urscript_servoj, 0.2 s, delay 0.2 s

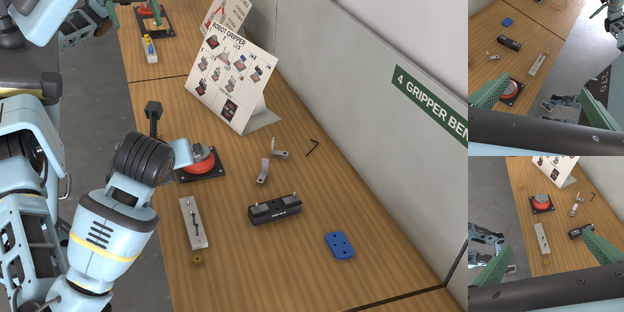R joints 23 65 32 128 -61 91 -40, 324 -321 388, 31 71 -63, 95 -19 25, 110. L joints 89 51 -27 120 -61 90 5, 347 169 479, 9 -75 -66, -96 -24 14, 110. Torso joints 490. Base. Camera 223 -996 938, 25 74 -63, 95 -32 1
servoj([0.4034, 1.1427, 0.5620, 2.2302, -1.0710, 1.5910, -0.7044]) # right
rq_move(0) # right
servoj([1.5514, 0.8922, -0.4633, 2.1018, -1.0650, 1.5751, 0.0847]) # left
rq_move(0) # left
set_torso([0.490])
set_base([0.000, 0.000, 0.0000])

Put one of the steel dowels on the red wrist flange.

servoj([0.4072, 1.1481, 0.5539, 2.2287, -1.0707, 1.5856, -0.7042]) # right
servoj([1.5513, 0.8913, -0.4640, 2.0983, -1.0655, 1.5766, 0.0819]) # left
set_base([-0.020, -0.018, 0.1982])
